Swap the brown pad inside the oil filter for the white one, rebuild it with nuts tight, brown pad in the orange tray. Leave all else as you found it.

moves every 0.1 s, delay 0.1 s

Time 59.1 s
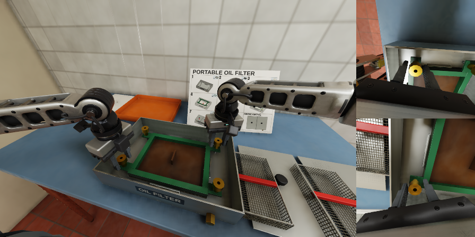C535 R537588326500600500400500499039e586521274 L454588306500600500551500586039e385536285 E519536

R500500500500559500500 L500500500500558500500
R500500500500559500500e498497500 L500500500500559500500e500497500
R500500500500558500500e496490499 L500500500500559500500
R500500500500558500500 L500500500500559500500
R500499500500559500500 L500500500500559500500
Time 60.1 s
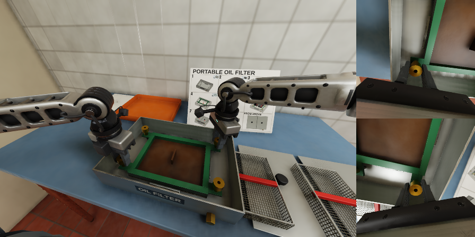C535 R537587326500600500481500598029e584516274 L454587306500600500594500466029e385535285 E519536

R500500500500441500500 L500500500500441500500
R500500500500441500500 L500500500500441500500
R500500501500441500500e501503500 L500500500500441500500e500497500
R499500501500441500500 L500500500500442500500
R499500501500441500500 L500500500500442500500
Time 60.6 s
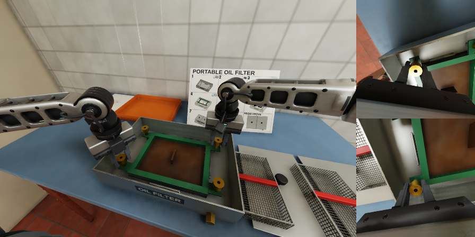C535 R537587326500600500403500525029e586519274 L454587307500600500572500570029e384535285 E519536

R499500501500441500500 L500500500500441500500
R498500501500441500500 L500500500500441500500
R498500501500442500500 L500500500500441500500
R498500501500442500500 L500500500500441500500
R498500501500441501500 L500500500500441500500
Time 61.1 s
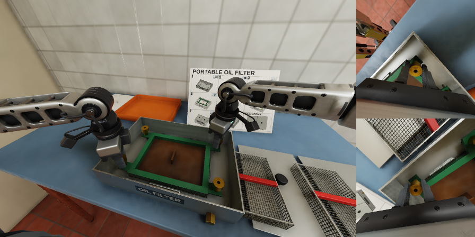C535 R537587326501600500443500418029e587523275 L453587306500600500458500591029e384535285 E519536

R497500500500441501500e500503500 L500500500500441500500e500497500
R497500500500441500500 L500500500500442500500
R497500500500441500500 L500500500500442500500
R497500500500441501500 L500500500500441500500
R497499499499441500500 L500499500500441500500
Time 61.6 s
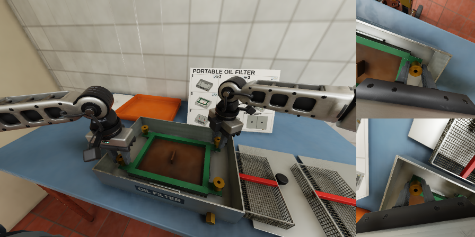C535 R537587326501600500539500408029e587525274 L453587306500600500401500514029e384534285 E519536

R497499499499441500500 L500499500500441500500
R498498499499441500500 L500498500500441500500
R498497499499441500500 L500497500500441500500
R498497499500441500500 L500498500500441500500e500497501
R499498499500445500500 L500499500500446500500
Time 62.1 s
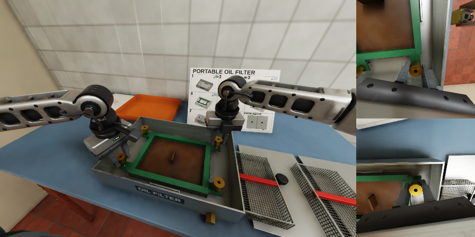C535 R537586326500600500600500506029e588527275 L454586306500600500454500411029e385535285 E519536

R499499499499466501500 L500499500500467500500
R499500499499488500500 L500499500500488500500
R499500499500498500500
hold
R500499499 L500499500
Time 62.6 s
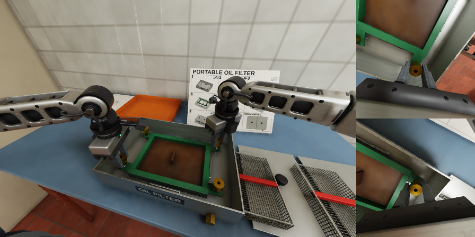C535 R537587326500600500588500547029e588528275 L454587306500600500494500400029e385535285 E519536

R500492499 L500492500
R499483499 L500483500
R499472499 L500472500
R500466500 L499467499
R501477500 L500478499
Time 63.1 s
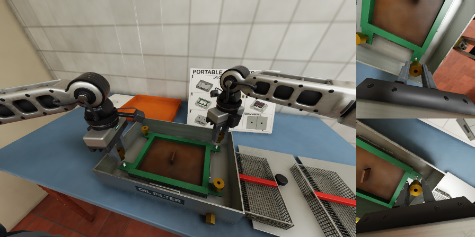C535 R537580326500600500589500546029e588525274 L454579307500600500494500400029e385533286 E519536

R500492500 L500493500
hold
hold
R527500500500521500500 L481500505500515500500
R554500500500543500500 L461500510500530500500
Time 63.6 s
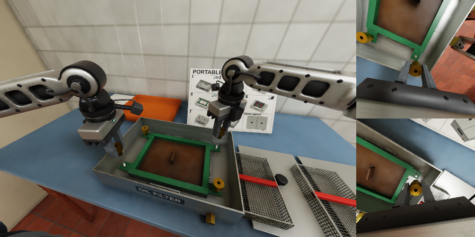C535 R538574326500600500590500543029e587522274 L453574307500600500490500400029e386532286 E519536

R564499499500550500500e534496475 L454500511500535500500
R560501499500550500500e528496477 L456502511501536500500
R548511500500549500500 L464513509501538500500
R535524499500547500500 L475528507501540501500
R519539499499545499500e508507493 L487544504500543501500e497504488
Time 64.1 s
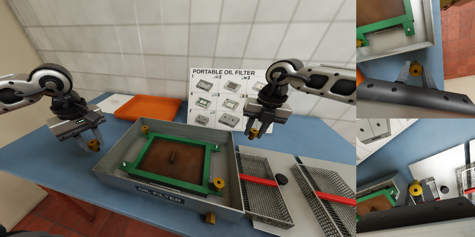C535 R568577325500600500588501452029e603522263 L431578313501600500429501429029e376533267 E519536

R505546500500541500500e503518500 L496553501500543500500
R499536501500525500500 L499542500501528500500
R500523500500508500500 L500524499
R500510500 L501509499
L501502500
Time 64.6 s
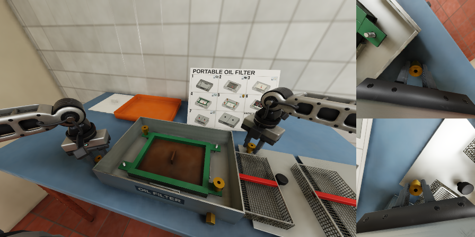C535 R571595325500600500556500417029e605529262 L428598313500600500404500471029e375534264 E519536

hold
R500500500
R500500500500500500517 L500501500500500500517
hold
hold
hold
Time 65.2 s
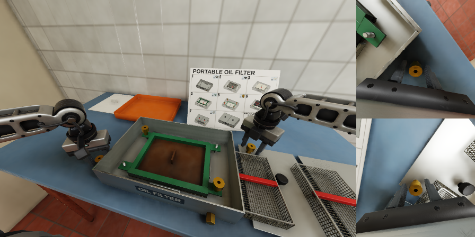C535 R571595325500600500556500417046e605530262 L428598313500600500404500471046e376534264 E519536

R500498500 L500497500
R500485500 L500485500
R500471500500502500500 L500471500500504500500
R500466499500513500500 L500464500500521500500
R498468498500524500500 L502463501499539500500
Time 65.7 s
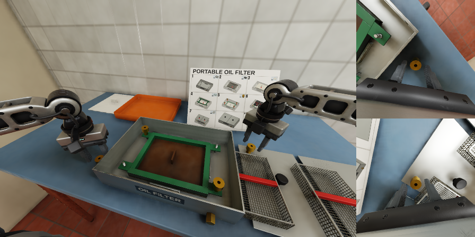C535 R571589325500600500555500416046e605527262 L429591313500600501404500473046e375534264 E519536

R493474494500531500500 L506468506499548500500
R486480488500535500500 L511475511500550500500
R478487481500538500500e501486495 L518484517500549500500
R470493474500541500500 L525492522500549500500
R465498470499543500500 L528497526500550500500
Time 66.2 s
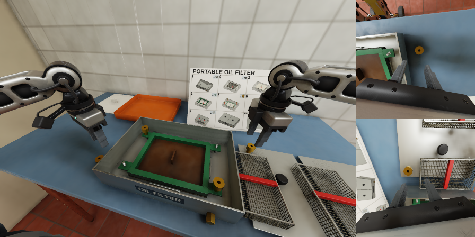C535 R563575319500600501491501400046e605519260 L435575319500600500422500563046e378533273 E519536

R463499468500544501500e499496500 L529499527500549500500e521495537
R463499468500545501500e495486500 L530500527500549500500
R463499468500545501500e490482503 L530499527501549500500
R463499468499544500500 L529499527500549500500
R463499468499544500500 L529499527500550500500
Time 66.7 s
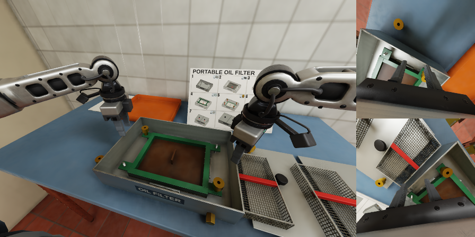C535 R543575301500600501420501440046e603512260 L451575334500600500505500600046e390532293 E519536

R463499468500545500500 L530499527500550499500
R465499470500541501500 L528499525501546499500
R479499481500526501500 L517500516501528500500
R493500494
L500500500500501500500
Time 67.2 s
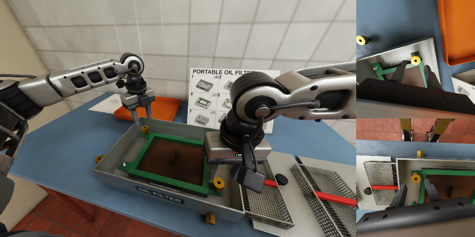C535 R527574287500600501400500500046e594505264 L464575345500600499570501571046e405532306 E519536

hold
hold
R501507500499522500500e497495499 L500506500501522500500
R500513500499545500500 L499513500501545499500e497503498
R499515500500552500500 L499516500500552499500e497503498
R500517500500548500500 L499517500500548500500e498504499
